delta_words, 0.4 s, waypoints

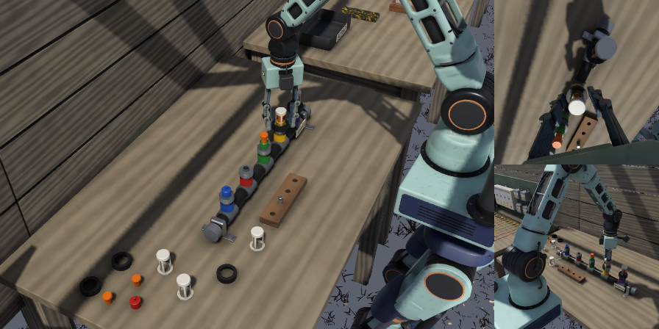R 80 893 1217, 0 100 0, 98 0 20, 53. Base. Camera 1004, -1 65 76, 100 1 0

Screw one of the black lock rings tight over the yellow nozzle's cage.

R right 0 ccw 55 B500500500
